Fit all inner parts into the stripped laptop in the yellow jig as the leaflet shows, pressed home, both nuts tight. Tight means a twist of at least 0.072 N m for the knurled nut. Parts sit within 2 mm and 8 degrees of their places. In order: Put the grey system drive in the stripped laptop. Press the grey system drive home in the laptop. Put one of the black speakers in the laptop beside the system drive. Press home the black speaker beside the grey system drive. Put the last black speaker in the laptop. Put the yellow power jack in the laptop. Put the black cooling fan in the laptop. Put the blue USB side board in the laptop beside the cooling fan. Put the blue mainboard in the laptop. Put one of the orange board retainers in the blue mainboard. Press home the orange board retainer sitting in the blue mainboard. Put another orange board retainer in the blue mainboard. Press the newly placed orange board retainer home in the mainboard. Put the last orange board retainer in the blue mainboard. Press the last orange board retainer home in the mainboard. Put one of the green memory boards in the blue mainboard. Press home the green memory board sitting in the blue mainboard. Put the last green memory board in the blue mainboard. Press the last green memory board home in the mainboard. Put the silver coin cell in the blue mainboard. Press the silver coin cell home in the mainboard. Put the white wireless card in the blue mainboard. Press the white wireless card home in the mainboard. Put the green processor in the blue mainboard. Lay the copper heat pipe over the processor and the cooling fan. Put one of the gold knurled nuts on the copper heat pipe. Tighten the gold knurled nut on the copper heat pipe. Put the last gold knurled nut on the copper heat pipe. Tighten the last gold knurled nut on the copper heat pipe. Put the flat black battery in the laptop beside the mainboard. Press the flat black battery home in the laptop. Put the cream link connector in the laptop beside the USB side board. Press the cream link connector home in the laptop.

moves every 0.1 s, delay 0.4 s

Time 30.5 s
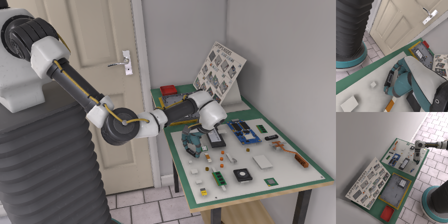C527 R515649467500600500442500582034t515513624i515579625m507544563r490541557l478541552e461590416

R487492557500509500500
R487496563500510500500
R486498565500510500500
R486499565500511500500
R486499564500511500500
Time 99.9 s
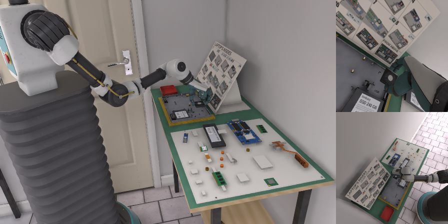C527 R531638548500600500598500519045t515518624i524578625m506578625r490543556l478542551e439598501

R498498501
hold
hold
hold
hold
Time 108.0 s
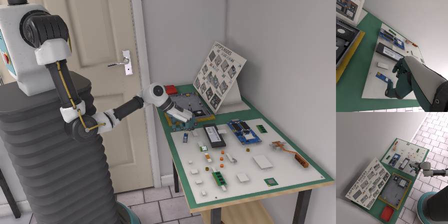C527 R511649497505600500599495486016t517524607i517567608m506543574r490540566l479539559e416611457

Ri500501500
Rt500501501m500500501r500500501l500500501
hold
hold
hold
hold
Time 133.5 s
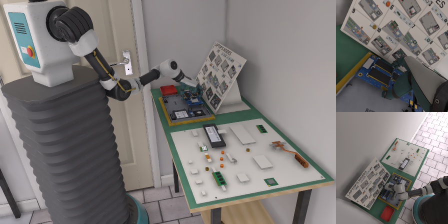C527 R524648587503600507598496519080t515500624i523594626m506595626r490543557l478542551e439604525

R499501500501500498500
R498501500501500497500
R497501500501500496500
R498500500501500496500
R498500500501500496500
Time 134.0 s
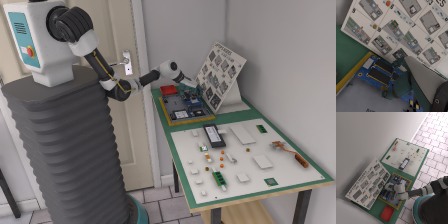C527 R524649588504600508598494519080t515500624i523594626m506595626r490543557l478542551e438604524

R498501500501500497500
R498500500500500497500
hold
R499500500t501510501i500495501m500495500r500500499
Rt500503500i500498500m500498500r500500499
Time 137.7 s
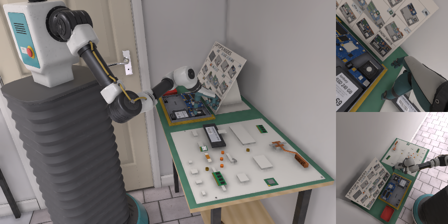C527 R537640529500600501591499542088t515495625i524598626m507598626r490540566l479539560e458595461

hold
hold
hold
R500499501
hold
hold
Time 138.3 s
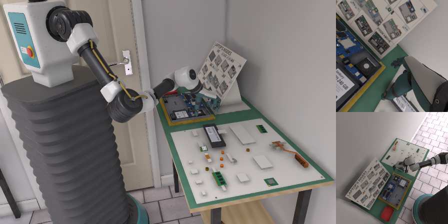C527 R537640528500600500591500542088t515495625i524598626m507598626r490540566l479539560e458594459

R499499500
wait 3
Rt500498500i498502500m499486498
Rt500496499i495505499m498459482
Rt500494499i493506498m499452463
Rt501495499i494505498m501463453
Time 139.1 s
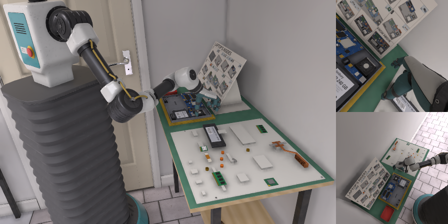C527 R537640528500600500591500542088t515495625i524598626m507598626r490540566l479539560e458594459

Rt500496499
hold
Rm500499495
hold
B500499495
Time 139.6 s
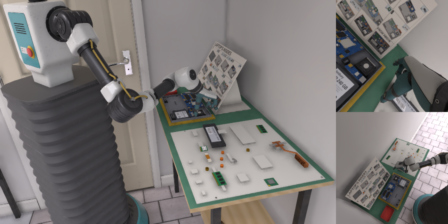C527 R537640528500600500591500542072t515488623i516606624m506545579r490540566l479539560e458594459

B499497482
B497495464
B495493449
B495491440
B495491440
B495493448
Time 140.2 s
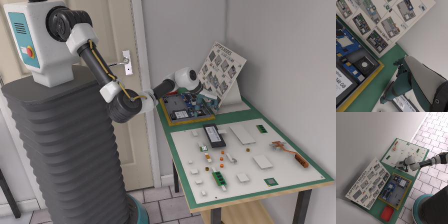C527 R538640522500600500592500539072t515488623i516606624m506544574r490540566l479539560e456594454

B496495464
B499497482
hold
hold
hold
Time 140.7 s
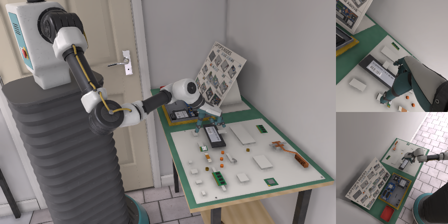C527 R536640484500600501598500519072t515488623i516606624m506544574r490540566l479539560e442594436

hold
hold
hold
hold
hold
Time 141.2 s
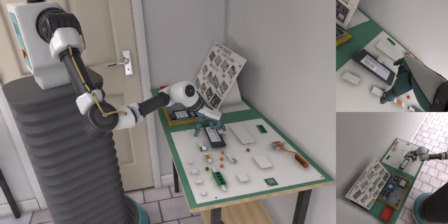C527 R536640482500600500598500518072t515488623i516606624m506544574r490540566l479539560e442594436

hold
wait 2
R503500495500500499500t500512502i499488502
R507502487
R514505475500500497500t500513501i500486500
R519508467501500496500t500509497i500489492
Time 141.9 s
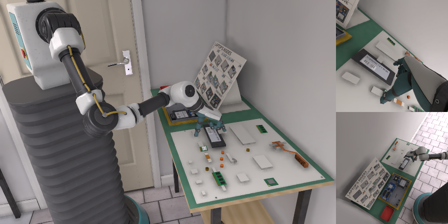C527 R536640482500600500598500518072t515488623i516606624m506544574r490540566l479539560e442594436

R517513468501500496500t500509492i500489487
R513516476t500511485i501489484
R507515488500499498500t501510485i502490489
R502511497t501511489i501490495
R499506501t501512495i501490499
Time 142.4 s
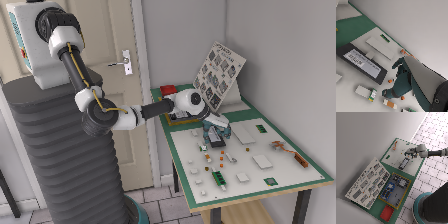C527 R544644469505600501598495518043t515506622i515584619m506544574r490540566l479539560e445588429

Ri501489500
Rt501510499i501495500
Ri501496500
Rt500502500i500499499
Rt500495499i501495498m500500499r500500499l500500499
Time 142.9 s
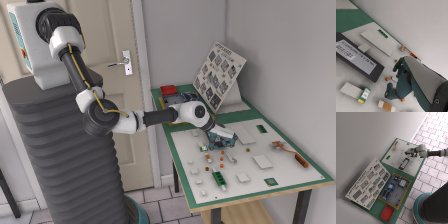C527 R546650466507600502598493519018t516523607i517568608m506544574r490540566l479539560e444590432

Rt500498500i500499500m500500501r499500500l500501500
Ri500499500m500500501r500499500
Rt500504499i500499499m500500499r500500499l500500499
Rt500501500i500499500m500501500r501500500l501500500
Rt500502499i500497499m500500499r500500499l501500499
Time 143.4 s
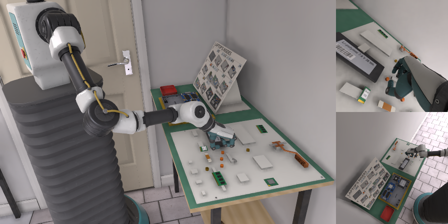C527 R546650466507600502598493519013t517526606i518563607m506543573r490540566l479539559e444590432

Rt500502501i499501501m500500501r500500501l500500501
Rt500502500i500499500r499500500l500499500
Ri500502501r500500501l500500501
hold
hold
R499504500
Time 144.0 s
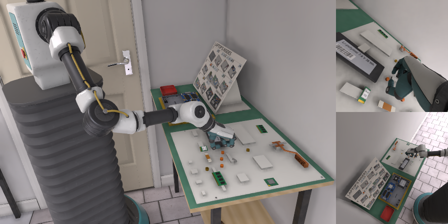C527 R546650466507600502598493519008t517530606i518562607m506543574r490540566l479539559e444590432

R499510499499501500500
R499513500
R500513501
R500511501
R499508501
R499503501500500500500
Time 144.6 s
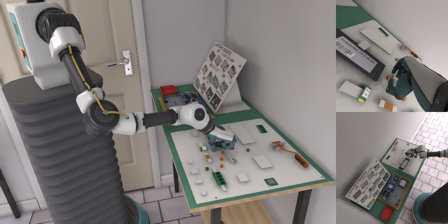C527 R546654465507600501598493518008t517530606i518564608m506543574r490540566l479539560e444592434

hold
Rt501499502
hold
Rt500504501i500495500
hold
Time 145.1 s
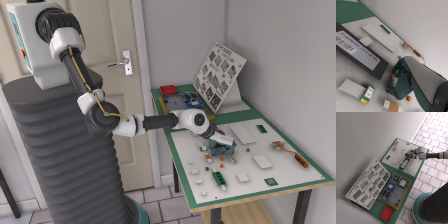C527 R546657465507600501598493518008t517531605i518564608m506543574r490540566l479539560e443594437

Ri500495500
Ri501495500
Rt500499501i500499500
Rt501499500i501498499m500500499r500500498l500500499
Ri500499499m500500497r500500497l500500497
Rt501501500i500497499
Rm500500497r500500497
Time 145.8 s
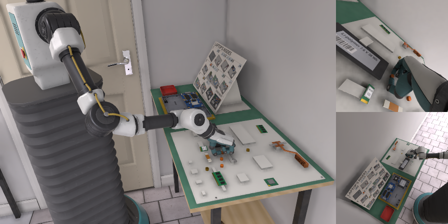C527 R546657465507600501598493518002t517534606i518559608m506543574r490540566l479539560e444594437

Rm500500497l500501498
hold
Rr500501498
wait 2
R499494501
R499486501
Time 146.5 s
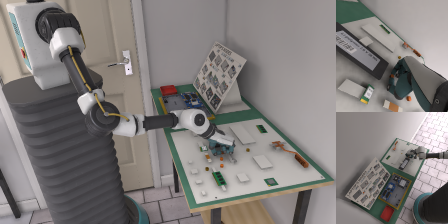C527 R546658465507600501598493518001t517534605i518558608m506543569r490541561l478540556e444594437

R500475505500499500500
R499468511500497500500
R498472524500494500500
R497481539500491500500
R497490553500488500500
R497496560500485501500
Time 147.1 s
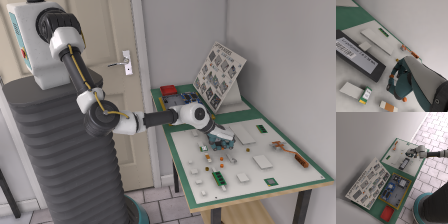C527 R546649467507600501598493520002t518534606i518558608m506543569r490541561l478540556e444590432

R497498563500484500500
R497499564500484500500
R497499563500485500500
R497498562500485500500
R496498562500484500500
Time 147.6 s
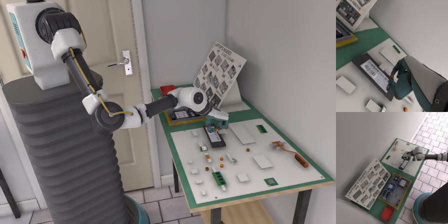C527 R543644494506600503591493542002t518534606i518558608m506543569r490541561l478540556e446599449

R496499562500484500500
R496499562500485500500
R497498561501485500500
R497498560501485500500
R496498558500486500500
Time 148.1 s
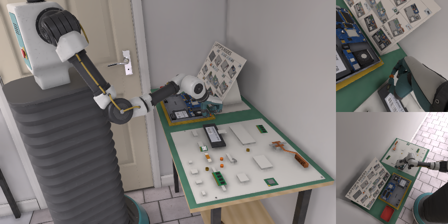C527 R541644528505600504575494566002t518534606i518558608m506543569r490541561l478540556e449604478

R496499551500488500500
R497501541500490499500
R497508527500493499500
R498513515501496500500
R498514507501498500500
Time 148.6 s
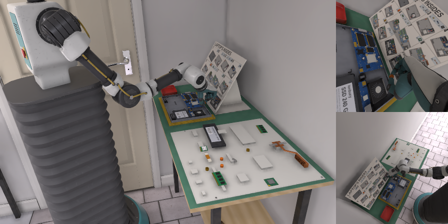C527 R539645559503600505555494583002t518534606i518558608m506543569r490541561l478540556e453598502

R499510502
R499505500t499502499m500500499l501500499
hold
hold
hold
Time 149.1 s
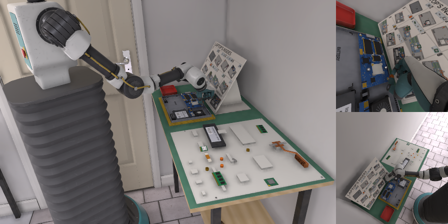C527 R538651567503600506549494587002t518534606i518558608m506543569r490541561l478540556e456594508

hold
hold
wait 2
R498498500
hold
R498498500
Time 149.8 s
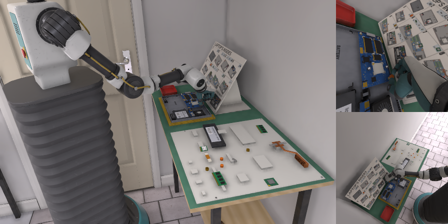C527 R538651567503600506549493587001t517534606i518558608m506543568r490541560l479540555e456594508

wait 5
R498498500
R497498500
R497499500
hold
R498499500
R499500500
hold
hold
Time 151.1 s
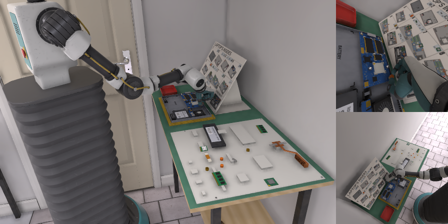C527 R537652567503600506549493587001t517534606i518558608m506543568r490541560l479540555e455595508

hold
R499499501
R498499501
hold
hold
R498499500
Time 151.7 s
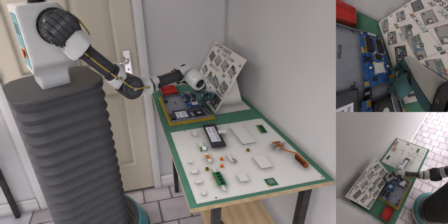C527 R537652567503600506549493587001t517534606i518558608m506543568r490541560l479540555e455595508

hold
hold
R499498499
hold
R499498500
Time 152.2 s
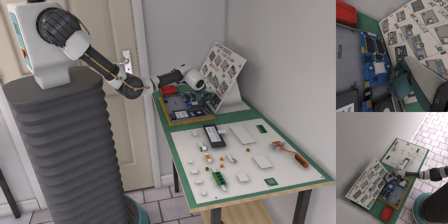C527 R537652567503600506549493587001t517534606i518558608m506543568r490541560l479540555e455595508

R499498501
hold
hold
hold
hold
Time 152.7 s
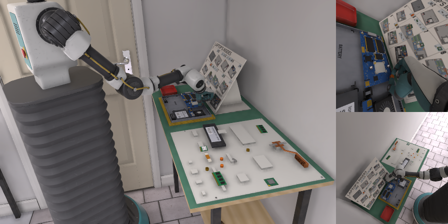C527 R537652567503600506549493587001t517534606i518558608m506543568r490541560l479540555e455595508

hold
R499499500
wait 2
Rt501501499i500499500
hold
Rt500499500i500501500
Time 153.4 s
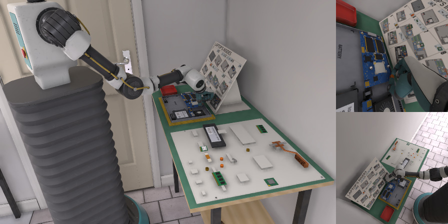C527 R537653567503600506549493587001t517534606i518558608m506543568r490541560l479540555e455595508

Rt500496501i500503499
Rt499496501
Rt500497500
Rt500500499i500502500m500500503r500500502l500500502
Rt500501500m500500504
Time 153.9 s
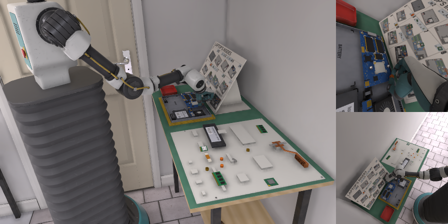C527 R537653567503600506549493587002t517534606i518559608m506543568r490541560l479540555e455595508

Rm500500505l500500503
Rr500500502
Rm500500502
Rt501500500r500500502l500499501
Rm500500501r500500502
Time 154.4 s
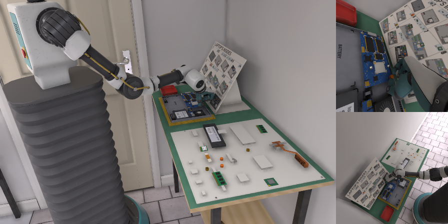C527 R537653567503600506549493587007t517531606i518562608m506543572r490541562l479540557e455595508

Rl500499501
Rr500500502
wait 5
R499494501
R499490501
R498489500
R498491500499500501500t500505500i500495500
R498494500497500502500
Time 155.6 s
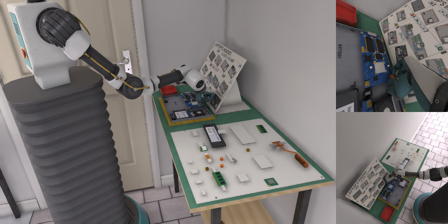C527 R537653567503600506549493587007t518531606i518562608m506543574r490541566l478539559e455595508

R499497500495500503500
R498501500496500503500i500497500
R499503500498500501500
R498504500t500501500
R498503500t500499499i500498499r500500499
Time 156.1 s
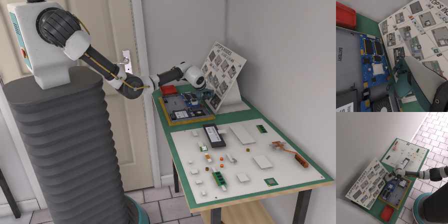C527 R537649567501600503549497587000t518535606i518558608m506543574r490541566l478539559e456594509

R498505500t500500499i501497499m500500498r500500497l501500498
R498507500t500499500i500499500m500501500r499500500l501500500
R497510499t500501500i500499500m500500498r500500499l500500499
R496513499m500500498r500500498l500501499
R496516498m500500497l500500498
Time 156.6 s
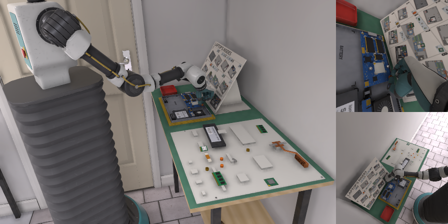C527 R537651567500600500549500587000t518536606i519556607m506543574r491541566l478539559e456593510

R496519498m500500497r500500497l500501498
R496521498
R496522498
hold
hold
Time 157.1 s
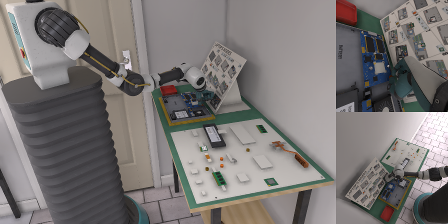C527 R537652567501600501549498587000t517536604i519555605m506544571r490541563l479539557e457592510

R496521499
hold
hold
R496514499
R496506499
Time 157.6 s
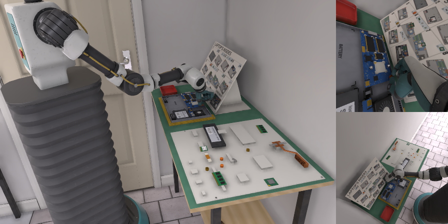C527 R537652567501600502549498587000t517536603i519556604m506543569r490541562l478540556e457592511

R496492498i500501502m500500499r500501499l501500499
R496479495499501501500
R498474487500506500500t500499501i499503501m500500501r499500500l501500500
R498480476500512499500t500496501i499505501m500500502r500500502l500499502
R498490463500518499500t500494501i499507501m500500505l500498503
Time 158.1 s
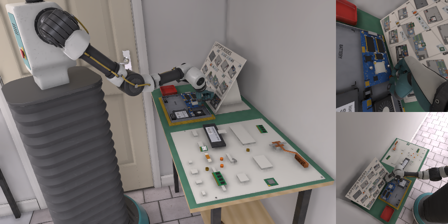C527 R537652566499600500549500587000t517537605i519555606m506543569r490541561l479540556e456593510

R499496454500523500500m500500505r500500502
R501499449501526500500m500500502r500500502l500500502
R501499447501527499500m500500501
R500499447500526499500t500499500r500500502
R500499448499526499500l500500501
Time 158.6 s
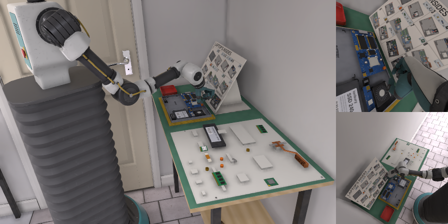C527 R537644551500600501569499572006t518532606i518563607m507543573r490541563l479538558e449601499

R500499447499527499500r500499501
R500499447500528499500
R500499447500527499500
R500499447500527500500
R500498448500527500500
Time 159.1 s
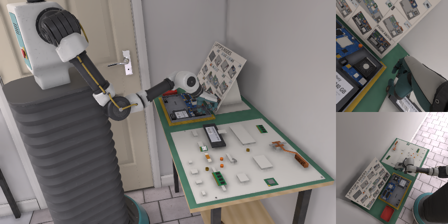C527 R539644522502600501595498530008t517530606i518564608m507543574r490541565l478539559e443607481

R500498448499527499500
R500499448499527499500
R501499447499527499500
R501499447499527499500
R501499449499526499500
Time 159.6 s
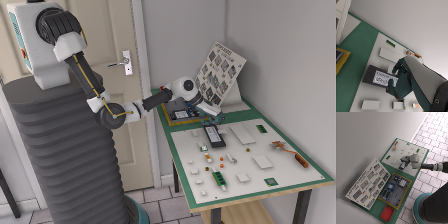C527 R540644494504600500598496481008t517530606i518564608m507543574r490540566l478539560e441606465

R500499453499524500500
R500499460499521500500
R500504471499516500500
R500510480499511500500
R500512490499506500500
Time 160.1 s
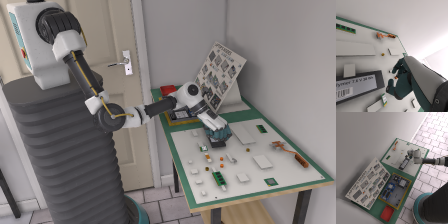C527 R542644466504600497578495437008t517530606i518564608m507543574r490540566l478539560e445601452

R500510498
R499505501
hold
hold
hold
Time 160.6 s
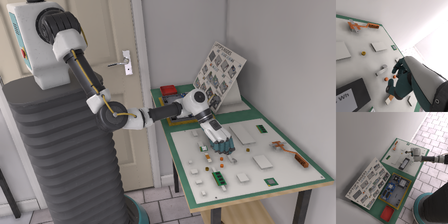C527 R542649456504600495565494424008t517530606i518564608m507543574r490540566l478539560e447600451

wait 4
R499492501
R499486500500501500500t499494500i499506500
R500484499501506500500t499489500i499511500
R500487499501513500500i499510500
R500492498501521500500
